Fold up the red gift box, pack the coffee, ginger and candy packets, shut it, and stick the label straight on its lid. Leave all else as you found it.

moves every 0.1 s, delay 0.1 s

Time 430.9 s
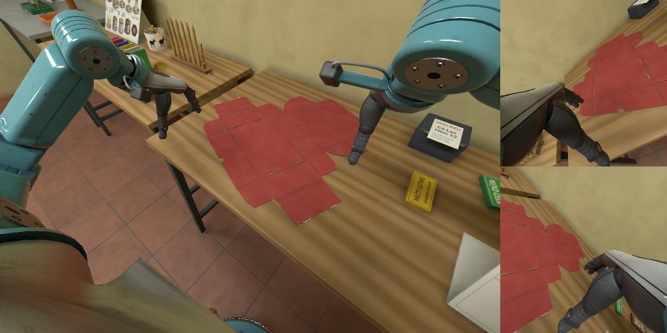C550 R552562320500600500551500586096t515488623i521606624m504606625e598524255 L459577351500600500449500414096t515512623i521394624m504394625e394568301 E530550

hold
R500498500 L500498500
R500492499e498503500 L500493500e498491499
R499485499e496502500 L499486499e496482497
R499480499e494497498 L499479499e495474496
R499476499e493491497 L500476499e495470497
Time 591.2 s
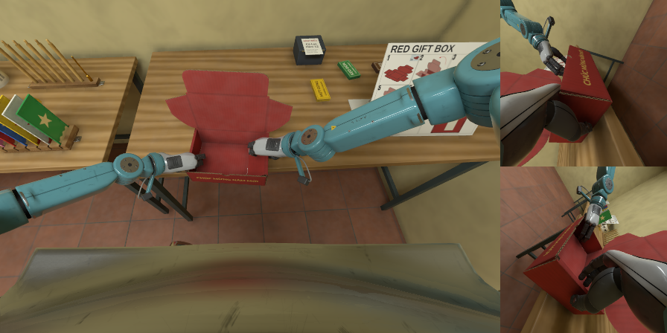C562 R513642336503593538403494522031t515526624i521573625m504570625e581545307 L455652336511583554403520488004t512462623i521445623m505441625e386577263 E499562

R504516503507501494500
R504513502507501498500t500502500i500498500e503519495
R503511502506501499500t500502500m500498500e508520493
R503510502506500500500t500503500i500498501m500497500e509520492
R503507502t500503499i500497500m500496499
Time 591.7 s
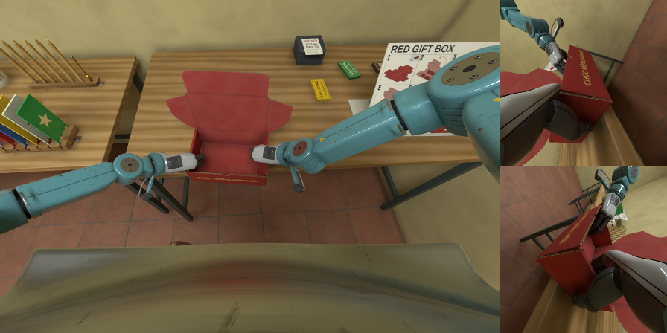C562 R514648337510587548403499523026t516530623i521571625m504570625e582553305 L454652336511583555403520488004t512462623i521445623m505441625e386577263 E499562

Rt500504499i500496499
Rt500504499i500495499m500495499
R500500501500500500500t500504499i500494499 L500500501500500500500
Rt500505499
Rt500508498i500492499m500493499
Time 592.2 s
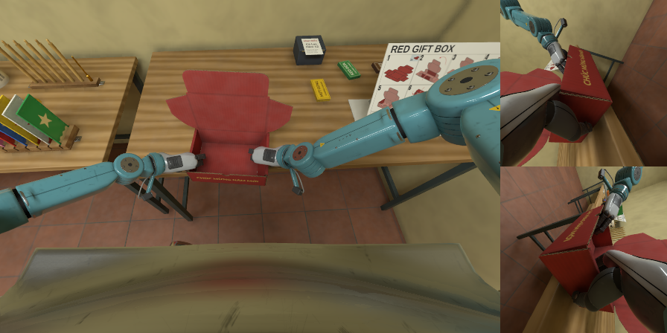C562 R514649337509586550402497522023t516532623i521570625m504569625e582554304 L454652336510584554403519488004t512461623i521445623m505440625e386576264 E499562

Rt501509498
Rt501511497i500491498m500493498
R502502501t501512497m501493498 L500502500
R504505502501501500500t501513496i499490498 L500504501500499499500
R506507503t501514496m501492498e505509495 L500506501500498499500
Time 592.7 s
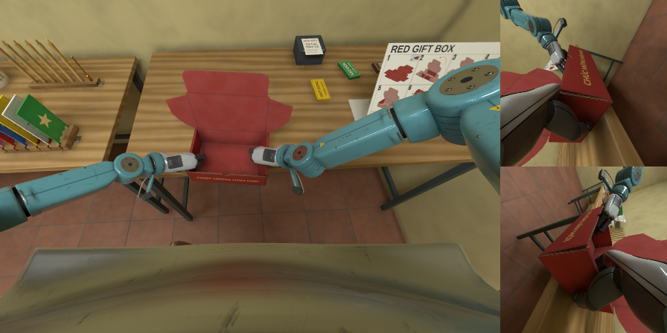C562 R514649338509586551402497521022t516532623i521569625m504568625e583555304 L454652336510583554403520488004t512462623i521445623m505441625e386577264 E499562

Rt501514495i499489497e505507496 L500506501500498500500t510473488m500513494
Rt502515495i500488497
Ri500487496m500490497 L500506501
Rt502516494i500486496 L500506501500500500500
Rt502517494
Rt502518493i500485496m500489497
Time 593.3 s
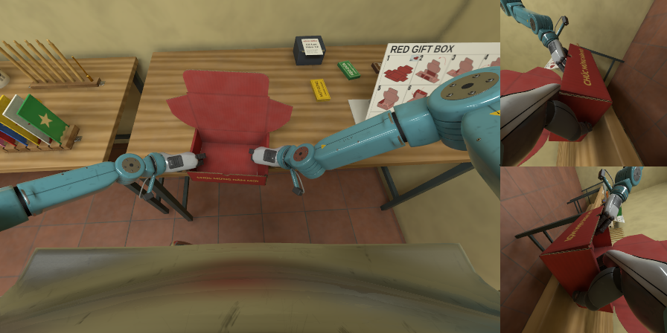C562 R514649338508585552402496521021t516533623i521569625m504569625e584556304 L455652336510584554403520487004t512461623i521445623m505440625e387576265 E499562

hold
R505506503500501500500t502520492i499484495e505506496
R505506503500500501500t503521492m501488496e509510494
R506506503500499502500i499483495e512511492
R505505503500498504500t503522491i500482495e514513489
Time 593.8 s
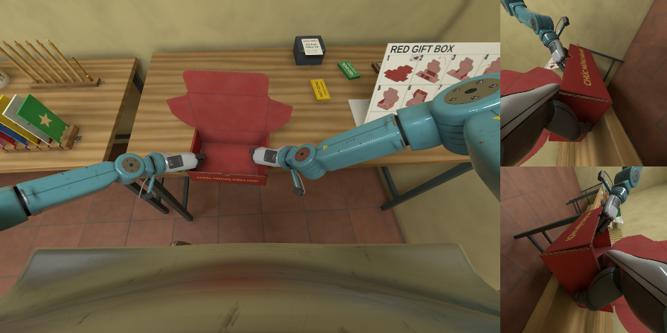C562 R514649338505585553402494520020t515534623i521569625m504569625e587558302 L454652336510584554403520487004t512461623i521445623m505440625e386576265 E499562

R506505503501497505500
R505505503501496507500t503523490i499481494m500487496
R505505502501496508500
R503504502501496508500
R503503502502496508500
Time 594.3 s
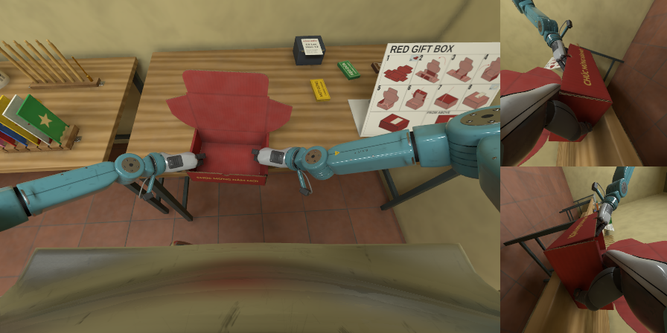C562 R515650338491583555403481513011t516539621i520564624m504565625e595567293 L454652336510584554403520487004t512461623i521445623m505440625e386576265 E499562

R502503502502496505500t503520493i500484495m501487496
R501502501t503518493i500489496 Lt507472486m500511495
hold
Rt503518492i500487495m500488495
hold
R499503501i500486495m500487495
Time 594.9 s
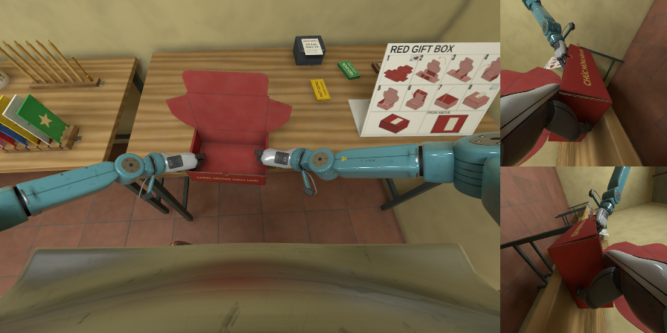C562 R516650338486582556403477509004t516542620i521560623m504562625e598571289 L454652336510584554403520486003t511461623i521445623m504440625e386576265 E499562

R499505501
R499508501
R499511502
R500513502
R500514501t504520492m501489496
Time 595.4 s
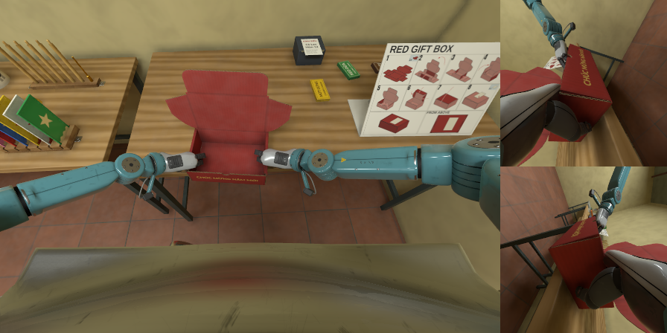C562 R516651339485581556403476509004t514542620i521559623m504562625e598573288 L454652337509584554403520486004t511461623i521445623m504440625e386576266 E499562

R500515502
R500515502
R499515502
R499515502499500499500
hold
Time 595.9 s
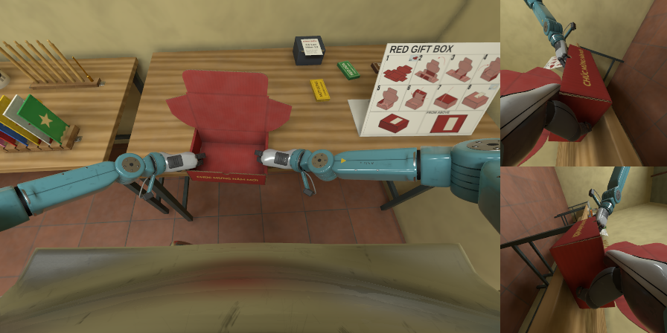C562 R516651339485582556403476510003t513542620i521559623m504562625e598573288 L454652337509584554403520486004t511461623i521445623m504440625e386576266 E499562

hold
hold
hold
R499507502 L501502501t508474488
R499500503t505517493i500488496m500490496 L501498502t508475489i499510496m500511496
R500495507500499500500t505516493 L502496504t508476490i499509496
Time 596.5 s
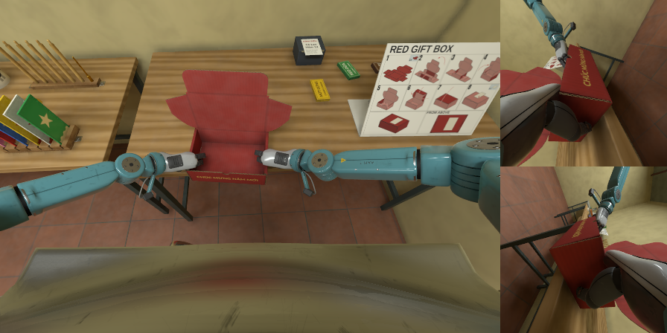C562 R516651338486582555403477510004t514542621i521560624m504562625e598572288 L454652336509584553403520486004t511461623i521445623m504440625e386575266 E499562

R502492512500498500500m500490496 L504494508501499499500t508477490m500510496
R505492520501497500500t503515493i499488495 L508494514501497499500
R507496528501497500500 L511497520500496500500i500508497
R508500532500496500500 L512499524500496500500
R508500533500496501500i499490496m501491496 L511499525500495500500
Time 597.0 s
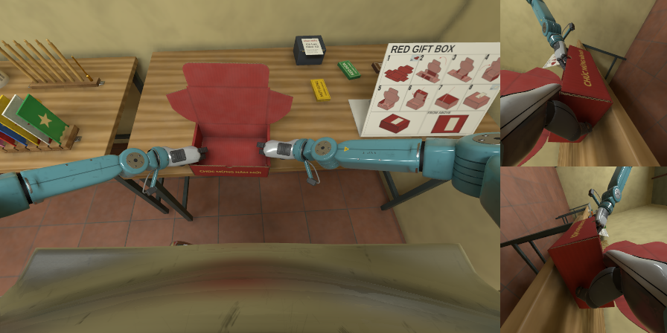C562 R518648348484582555403477506004t514541621i521559624m504562625e597573287 L457650343507584554403520483004t511462623i520445623m504440625e390571275 E499562

R508500532500496501500 L511500524500495499500
R508500530500496500500 L511499523500496500500t507477491m501509496
R506502526500496500500 L509503519500496500500
R504504520 L507503516
R502504511 L504504507
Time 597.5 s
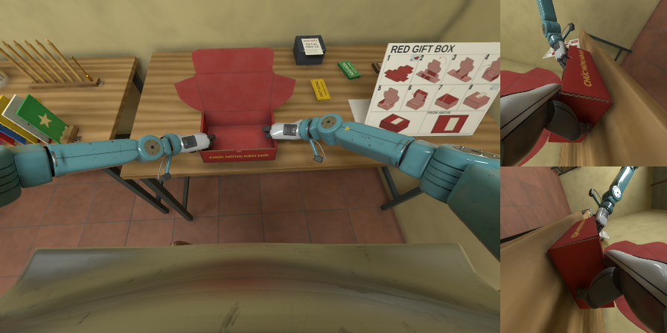C562 R523649363480582553403477498004t514542621i521559624m505562625e588579287 L462651354503584555405520476004t512462624i520445623m504440625e398570284 E499562

hold
hold
Rt503512496i500492497m500493497
Rt503514495i500491497m500492497
Rt501507497i500495498m500496498 Lt504488496i500504498m500505498
R498500500500499501500t500500499i499500500m500499500 Lt500499500i500501500m500501500
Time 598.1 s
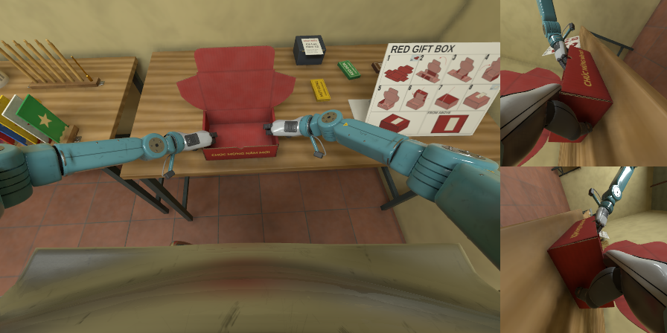C562 R523649365480582553403477498005t514541621i521560624m505562626e587580288 L463651355503584555405520475005t512462624i520445623m505440625e398571284 E499562

Rt500499500i499501500m500501500 Lt500501500i500499500m500499500
R498501500t500499500i500502500m500502500 Lt500501500i500498500m500498500
R498497500t500499500i500503500m500503500 L501497500t501501499i500497500m500497500
R498492498499501499500t500499500i500503500m500503500 L500491498499502500500t501501499i500497500m500497500
R499482496498501498500t501488501i500510501m500508500 L500482496498504501500t502510499i500489501m500492500
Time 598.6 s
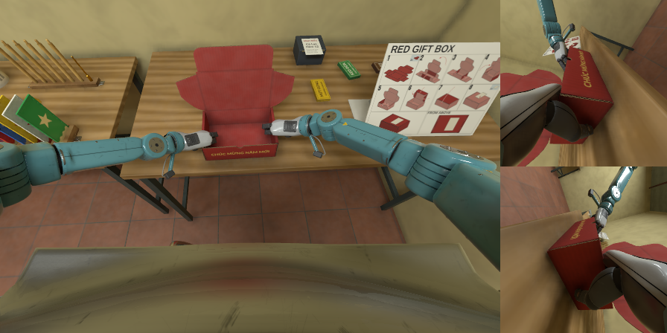C562 R522647364480583553403477498013t514537622i521563624m505565626e588579288 L463649354504584554405520477013t512467624i520441623m504437625e398569285 E499562

R500473493496501496500t502478501i500516501m500513499 L500473493497507501500t503517500i500483502m500487500
R501466492495503496500t502473502i500520501m500515500 L498466491496508501500t503522500i501478502m500485500
R504463490493505497500t501477502i500520501m499517500 L496464489494506500500t502519500i501478501m500483500
R510461487488508501500t500485501m499513500 L490461487490499496500t501515500i501482500m500484500
R520459484482514506500i500506500 L483458483485489491500i500490500m500489500
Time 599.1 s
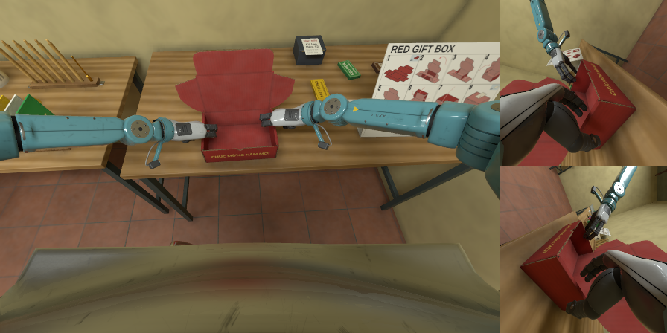C562 R525629359486590542403480511067t515506625i521589626m504587626e599555296 L460631348510590543404520480065t515493624i521411625m504414626e390550288 E499562

R520467486483515508500 L483466484485487490500i500497500
R511483492 L491482491491492494500i500501500
hold
R500501501499500500500
hold
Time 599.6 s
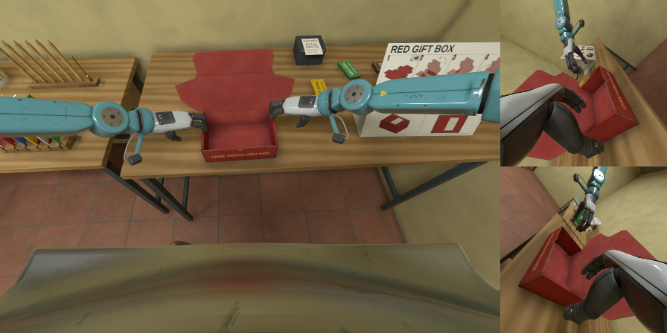C562 R529622355485593533406476524070t515504624i521589626m504589625e604544295 L457624345512593534408524468070t515496624i521411625m504411626e385541285 E499562

hold
hold
hold
L499499500
hold
hold
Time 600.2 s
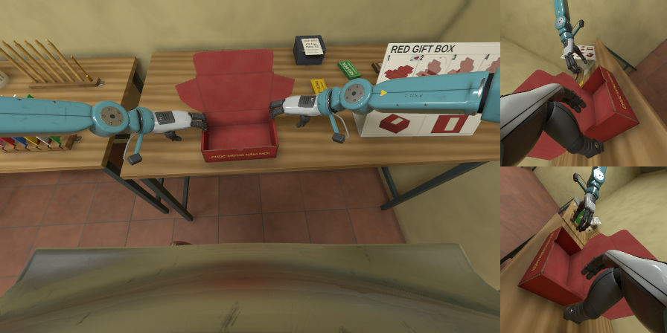C562 R529622356485593533406476524070t515504624i521589626m504589625e604544296 L457624345512593534408524468070t515496624i521411625m504411626e385541285 E499562

hold
R512496486 L492481508t500502500i500498500m500498500
R524492472 L484462515t500507500i500493500m500492500e491477492
R531489465 L480451518t500513500i500487500m500487500e490475490
R531490465 L480452517t500513499i500490500m500487499e490478488
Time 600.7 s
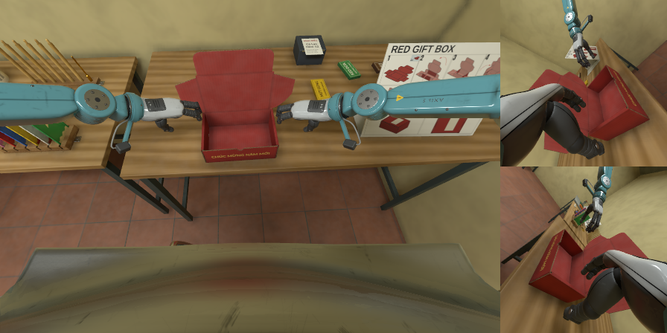C562 R539619345485593533406476524070t515504624i521589626m504589625e613539289 L450608351512593535408524468090t515505624i521400626m504401626e382534282 E499562

R530491467 L480453518t500508499e491483488
R529491467 L480453519i500497500m500497500e494484491
R530491465 L479453519e496484493
R530490465 L480452518
R530490466e525501451 L480453518
